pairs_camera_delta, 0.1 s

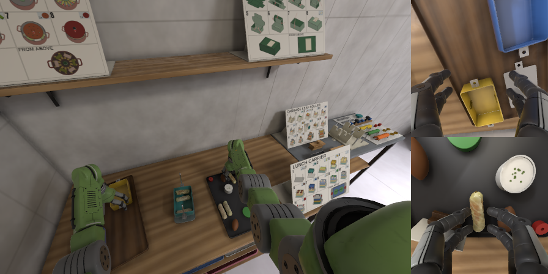R 161 246 973, 0 76 65, -94 22 -26, 27, tips 18 -22 146, 18 22 146, -18 22 147, -18 -21 146. L -452 341 744, 0 76 64, -98 11 -13, 106, tips 18 62 147, 18 -61 147, -18 -61 147, -18 61 147. Base. Camera 1692, 0 -76 -65

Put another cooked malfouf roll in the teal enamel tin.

R: position x=+1 y=+2 z=+2 rotation rx=+0.0 ry=-0.1 rz=+0.0 grip=+1 thumb thumb_x=+0 thumb_y=+0 thumb_z=+0 index index_x=+0 index_y=+0 index_z=+0 middle middle_x=+0 middle_y=+0 middle_z=+0 ring ring_x=+0 ring_y=-2 ring_z=+1 | L: position x=+0 y=+0 z=+0 grip=-1 index index_x=+0 index_y=+0 index_z=+0 middle middle_x=+0 middle_y=+0 middle_z=+0 ring ring_x=+0 ring_y=+0 ring_z=+0 | base forward=+0 left=+0 turn_left=+0.0
